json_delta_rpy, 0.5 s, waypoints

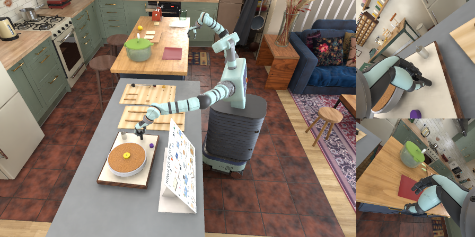R 497 -327 325, 0 -1 -100, 98 -20 0, 37, tips 13 14 105, 20 64 106, 5 64 106. L 541 699 99, 2 -2 -100, -79 -61 0, 12, tips 13 -26 104, 20 -50 106, 5 -50 106. Base. Camera 42 1523 1089, 22 -70 -68, -95 -30 1

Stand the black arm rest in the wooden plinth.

{"right": {"position": {"x": 0.2, "y": 0.2, "z": 0.0}, "grip": 0.47, "thumb": {"thumb_x": 0.2, "thumb_y": 0.4, "thumb_z": 0.0}, "middle": {"middle_x": 0.0, "middle_y": 0.2, "middle_z": -0.1}}, "left": {"position": {"x": -0.1, "y": -0.3, "z": -4.5}, "rotation": {"roll": 0.1, "pitch": 0.4, "yaw": -0.9}, "grip": 0.13, "thumb": {"thumb_x": 0.0, "thumb_y": 0.1, "thumb_z": 0.0}, "index": {"index_x": 0.1, "index_y": 0.0, "index_z": 0.0}}}
